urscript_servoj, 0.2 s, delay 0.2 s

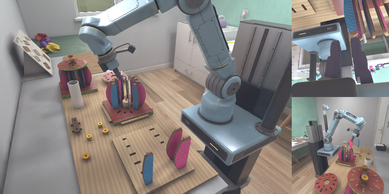R joints 1 27 -22 91 -31 102 -55, 483 -149 236, -39 -1 -92, 1 -100 0, 15. Torso joints 447. Base. Camera 677 475 540, -38 -76 -53, -89 45 0
servoj([0.0251, 0.4789, -0.3818, 1.5861, -0.5372, 1.7778, -0.9605])
rq_move(202)
set_torso([0.447])
set_base([0.000, 0.000, 0.0000])

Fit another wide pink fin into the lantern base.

servoj([-0.2006, 0.3616, -0.3594, 1.7654, -0.4695, 1.7197, -0.7124])
rq_move(192)
set_base([0.000, 0.000, -0.0001])
